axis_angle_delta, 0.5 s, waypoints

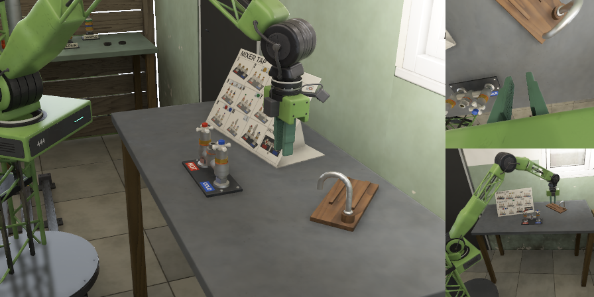R 948 -234 136, 0 0 -100, 69 -73 0, 24. Base. Camera 1164 -1295 616, -29 87 -40, 95 32 0

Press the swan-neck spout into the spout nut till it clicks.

position: 9.7 -1.7 -0.4; rotation: 0.02 -0.04 -1.00 34.1
